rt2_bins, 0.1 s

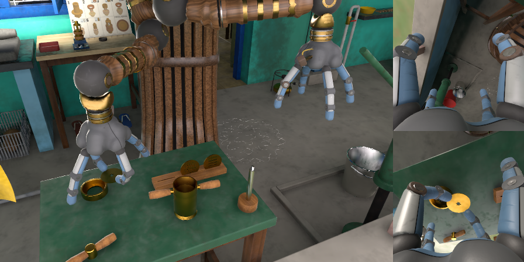R 615 -175 53, 0 0 -100, 67 74 0, 49, tips 0 -34 165, 124 0 173, 0 35 165, -121 0 175. L 446 420 184, 13 6 -99, 1 -100 -6, 195, tips 0 110 179, 110 0 179, 0 -110 179, -110 0 179. Base. Camera 1266 27 609, -84 4 -54, 4 100 1

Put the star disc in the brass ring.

0 133 118 129 128 128 127 210 128 128 128 127 128 128 128 128 128 128 128 128 128 128 128 128 128 128 0 128 128 128 128 128 128 128 128 128 128 128 128 128 128 128
